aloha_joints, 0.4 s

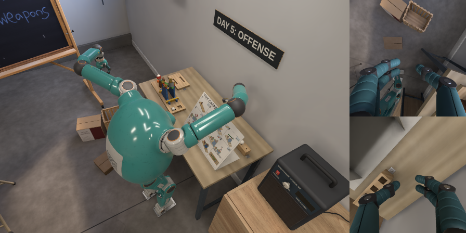R joints 118 43 -118 69 125 -65 -2, 587 -158 134, 1 0 -100, 78 62 1, 31, tips 0 -25 146, 12 23 147, -12 24 147. L joints 103 143 -113 81 -74 79 -38, 89 741 166, 0 -1 -100, 99 12 0, 32, tips 0 25 146, 12 -24 147, -12 -24 147. Torso joints 463. Base. Camera -315 -673 1204, 41 52 -75, 78 -62 -1
[1.804, 2.491, -1.973, 1.418, -1.289, 1.387, -0.662, 0.25, 0.000, 0.025, 0.146, 0.012, -0.024, 0.147, -0.012, -0.024, 0.147, 2.065, 0.742, -2.062, 1.200, 2.182, -1.138, -0.032, 0.25, 0.000, -0.025, 0.146, 0.012, 0.023, 0.147, -0.012, 0.024, 0.147, 0.463, 0.000, 0.000, 0.000]

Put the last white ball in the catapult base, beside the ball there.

[1.803, 2.490, -1.974, 1.418, -1.290, 1.387, -0.661, 0.25, 0.000, 0.025, 0.146, 0.012, -0.023, 0.147, -0.012, -0.024, 0.147, 2.115, 1.011, -2.159, 1.463, 2.125, -1.063, 0.101, 0.25, 0.000, -0.024, 0.145, 0.012, 0.023, 0.147, -0.012, 0.024, 0.147, 0.464, 0.000, 0.000, 0.000]
